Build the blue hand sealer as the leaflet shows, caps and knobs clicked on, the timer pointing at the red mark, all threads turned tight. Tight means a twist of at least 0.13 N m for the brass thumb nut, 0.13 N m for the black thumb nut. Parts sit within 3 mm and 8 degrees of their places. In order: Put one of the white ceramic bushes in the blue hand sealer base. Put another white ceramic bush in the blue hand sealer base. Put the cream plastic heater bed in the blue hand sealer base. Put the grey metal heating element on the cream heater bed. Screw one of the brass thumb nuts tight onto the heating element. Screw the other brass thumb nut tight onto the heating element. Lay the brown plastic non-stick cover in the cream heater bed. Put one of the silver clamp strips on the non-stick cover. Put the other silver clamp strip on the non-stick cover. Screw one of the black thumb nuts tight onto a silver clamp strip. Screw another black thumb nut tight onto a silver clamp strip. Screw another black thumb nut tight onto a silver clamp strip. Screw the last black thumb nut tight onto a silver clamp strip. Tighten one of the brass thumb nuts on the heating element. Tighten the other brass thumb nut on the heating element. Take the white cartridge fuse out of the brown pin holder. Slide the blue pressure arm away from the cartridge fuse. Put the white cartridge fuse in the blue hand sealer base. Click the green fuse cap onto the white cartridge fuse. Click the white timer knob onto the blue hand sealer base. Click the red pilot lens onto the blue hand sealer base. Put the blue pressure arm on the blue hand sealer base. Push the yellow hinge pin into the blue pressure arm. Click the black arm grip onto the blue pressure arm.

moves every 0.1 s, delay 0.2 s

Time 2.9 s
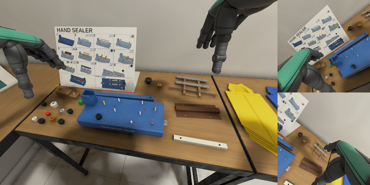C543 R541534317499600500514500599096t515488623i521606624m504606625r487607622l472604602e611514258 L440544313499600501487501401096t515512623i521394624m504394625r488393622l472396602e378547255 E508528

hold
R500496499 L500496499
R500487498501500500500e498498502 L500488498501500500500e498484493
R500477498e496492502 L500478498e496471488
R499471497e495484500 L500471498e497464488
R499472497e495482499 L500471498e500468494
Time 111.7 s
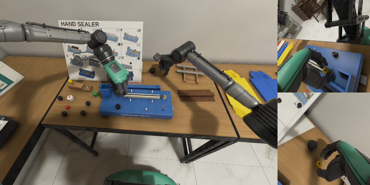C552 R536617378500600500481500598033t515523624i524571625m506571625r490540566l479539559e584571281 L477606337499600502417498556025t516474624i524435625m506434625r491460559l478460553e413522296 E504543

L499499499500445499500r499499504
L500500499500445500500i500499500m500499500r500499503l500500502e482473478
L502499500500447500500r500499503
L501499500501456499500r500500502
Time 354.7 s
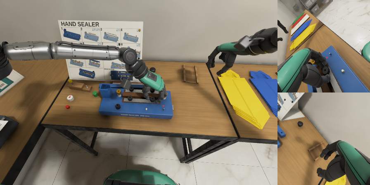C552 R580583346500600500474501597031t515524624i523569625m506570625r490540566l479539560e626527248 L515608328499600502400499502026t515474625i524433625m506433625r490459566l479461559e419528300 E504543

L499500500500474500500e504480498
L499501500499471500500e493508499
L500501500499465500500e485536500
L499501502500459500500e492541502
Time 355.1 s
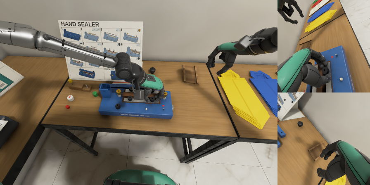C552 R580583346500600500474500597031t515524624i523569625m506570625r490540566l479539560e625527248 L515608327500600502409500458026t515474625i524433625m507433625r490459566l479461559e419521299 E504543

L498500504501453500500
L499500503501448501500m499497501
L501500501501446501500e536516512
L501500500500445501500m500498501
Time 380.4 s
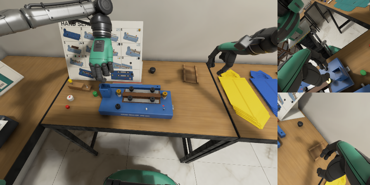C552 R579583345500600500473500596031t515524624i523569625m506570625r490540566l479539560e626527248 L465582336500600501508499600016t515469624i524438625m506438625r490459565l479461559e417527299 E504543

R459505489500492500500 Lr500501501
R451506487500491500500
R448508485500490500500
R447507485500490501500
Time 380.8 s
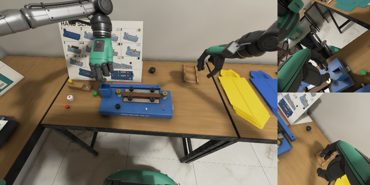C552 R561586341501600500462500593031t515524624i523569625m506570625r490540566l479539560e624525252 L465582336500600501508499600016t515469624i524438625m506438625r490460566l478461560e417527299 E504543

R447508485500490501500e487495524
R447508485500490500500e485494526
R450511486500490500500e482495527
R462522490500492500500
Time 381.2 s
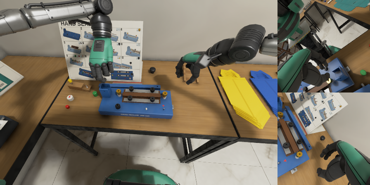C552 R542588335501600500451500587031t515524624i523569625m506570625r490540566l479539560e619523262 L465582336500600501508499600016t515469624i524438625m506438625r490460566l478461560e417527299 E504543

R477531493500495501500
R491533495
R498521500
R500510501
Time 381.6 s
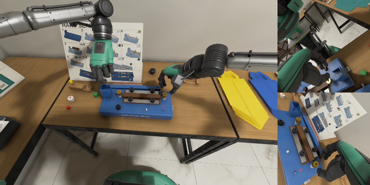C552 R530601332500600499444501583031t515524624i523569625m506570625r490540566l479539560e614527270 L465584337500600501508499600016t515469624i524438625m506438625r490460566l478461560e418527299 E504543

hold
hold
hold
R501500500
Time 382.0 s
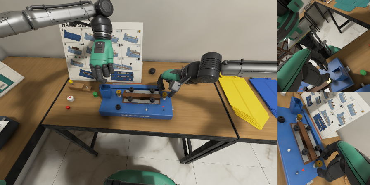C552 R530603333500600500444500583031t515524624i523569625m506570625r490540566l479539560e613529271 L465583337500600501508499600016t515469624i524438625m506438625r490460566l478461560e418527299 E504543

Lt499505501i500493502m500503498
Lt499517502i498479503m499514486
Lt499532501i497466501m499518469
Lt500536498i494466497m500513459
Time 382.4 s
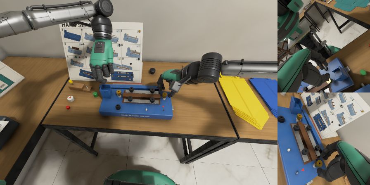C552 R531603333500600500444500583031t515524624i523569625m506570625r490540566l479539560e613529270 L465583337500600501508499600024t515475626i523429627m505443620r490460566l478461560e418527299 E504543

Lt501527496i494478495m501504471
Li495491497m501501486
Lm501501494
Lt500501500m500500495
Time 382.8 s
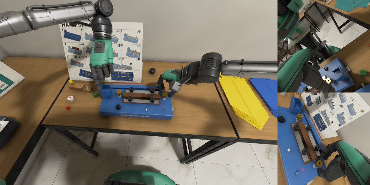C552 R531603333500600500444500583031t515524624i523569625m506570625r490540566l479539560e613529270 L465583337500600501508499600071t515512623i516394624m506457579r490460566l478461560e418527299 E504543

Rt500502500i500498500m500498500 Lt500492502i500503501
R500502500t501503500i500499500l500500499 L498501501t500486502i500508502
R500505500t501510498i500496499m500495498r500500498l500501498 L495502502t500485501i500511501
R500507500t500501500i500499500m500499500r500500499l500501500 L493503503t500489500i500513501
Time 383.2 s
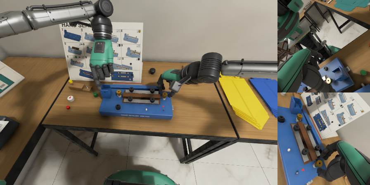C552 R531604333500600500444500583028t515525624i523568625m506569625r490540566l479539560e613529270 L465584337500600501508499600062t515505625i515398625m506456575r490460566l478461560e418527299 E504543

R500508499t500507499i500496499m500496499r500500499l500500499 L493503504t500491500i500511500
R500508499t500496501i500501500m500501501r500500501l500500501 L491505505t500489500i500511500
R500507500500498500500t500499501i500499501m500499501 L488507506t500488500i500510500
R500504500500490500500t500496501i500498501m500497501e498496502 L485508508t500490500i500511500
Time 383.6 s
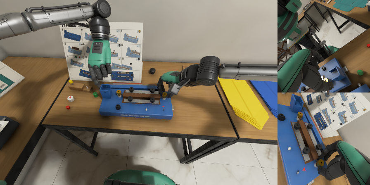C552 R531607333500600500444500583020t515530623i523565624m506565624r490540565l479539559e613530271 L462585339501600501508499600040t515490625i516414626m506456575r490460566l478461560e417528299 E504543

R500501500500486500500i500496500m500495500e499495501 L483509509t500491500i500511500
R500499500500504500500i500494500m500495500e504511497 L483510509t500492500i500512500
R500499500500527500500t500504499i500498499m500499499e502524499 L483509508t500491500i500513500
R501500499500542500500t501511498i499496499m500497498r500500498l500500498 L483509508t500491500i499506500
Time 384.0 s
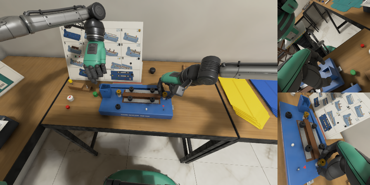C552 R531607332500600499443501582020t515527624i524562626m507562626r490540566l478539560e613530270 L454589342501600501508499600019t515477625i516430626m506457575r490460566l478461560e416530298 E504543

R500500500501548500500t501518495i499493497m499493496r500500497 L482509509t500495499i500506499
R500500500501550500500t502519494i498491497m499491496r500500497l501500497 L481510510t500499499
R500499501500550499500r500500497e471508528 L481511510t500494498i501509498m500500499r500499499l500500499
R500499501500550499500t506518494i498490497m500492497r500500497l501501498 L481511510t500498500i500501500r500499500l501500500
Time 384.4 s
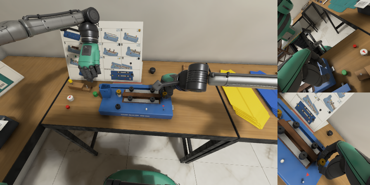C552 R531607332500600500497500600013t512533623i524562625m506561624r490540563l478540557e609539276 L447592346501600501508499600009t515471624i516437625m506457575r490460566l478461560e415532299 E504543

R499499501500550499500m500494498r500500497l501501498e461504530 L481511511t500495499i500504499r500500499l501500499
R498498501500550500500t509518494r500500497l500500498 L480511511t500503501i499497501r500500501l501500500
R497498502500549500500t511518494i498490496m500497499l500500498e460505523 L480512510t500501501m500500501
R497498503500549500500t512518494r500501497l500500498e459493521 L482513509l500500501
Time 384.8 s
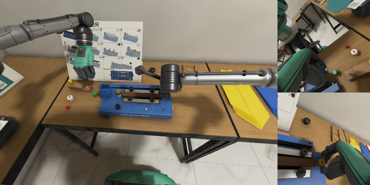C552 R531607332500600500563500578010t509534623i524561625m506557623r490540560l479540554e594541287 L439597350500600500508499600003t515467624i516441625m506457574r490460566l479461559e416534299 E504543

R498498503499549499500e459478520 L486514508
R498498503500536500500t515517494l500501498e470479513 L489516506i500499500
R498498504500518500500 L490518505
Rt518515495i498490497r500501499 L492516505
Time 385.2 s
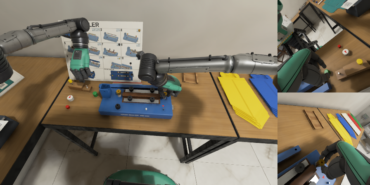C552 R531607332501600500597499525007t506536622i523560624m506557623r490541557l479541552e580537294 L433603353500600500508500600006t515469625i515438625m506457575r490460567l479461560e419538300 E504543

R499498504 L494516504500499501500
L496513503
Rt518516494i498489496r499501499 L498511502500500500500
L500508501
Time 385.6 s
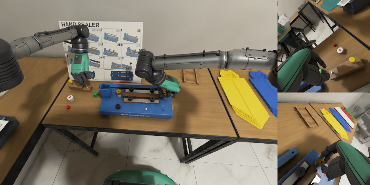C552 R531607332501600500598499521007t507536622i523560625m506556623r490542556l478541551e579537294 L430610354500600500507500600006t515469625i516438625m506456575r490460567l479461560e422541301 E504543

L500507500
L500506500
hold
hold
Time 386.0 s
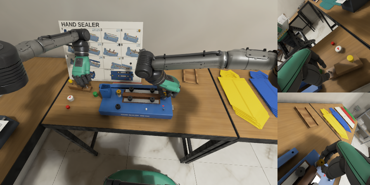C552 R531607332501600500598499521007t507536622i523560625m506556623r490542556l478541551e579537294 L430612354500600500508500600006t515469625i516438625m506456575r490460567l479461560e423543301 E504543

Ri498488496r500501500
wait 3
Ri497487495 L499501502
hold
hold
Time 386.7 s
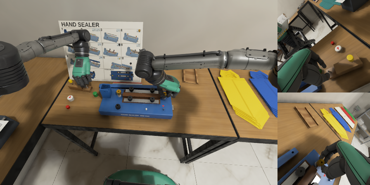C552 R531607332501600500598499521007t507536622i524560625m506556623r490543556l478541551e579537294 L430613355500600501508499600006t515469625i516438625m506456575r490460567l479461560e423543301 E504543

hold
R499499504500520501500e485486505
R499499504500537501500e475477507
R499498505501531500500t509517495i499489497m500495498e477483506
